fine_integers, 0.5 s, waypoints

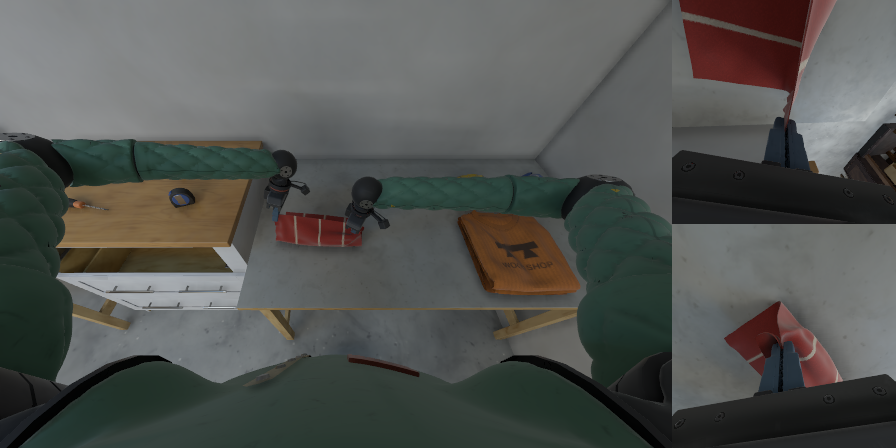R 603 -66 902, 11 9 -99, -89 45 -6, 2. L 643 218 920, -23 26 -94, -96 7 25, 2. Base. Head 0 53. Camera 139 1 1553, 60 0 -80, 0 -100 0
60271,-6644,90174,-15792,25491,325,187,64310,21783,91991,-20606,22933,5531,191,0,0,0,1,9192

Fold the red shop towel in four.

64669,-7032,88238,-13319,27802,336,0,70068,20940,89147,-20426,24306,9341,32,3,-10,-2,-13,9187
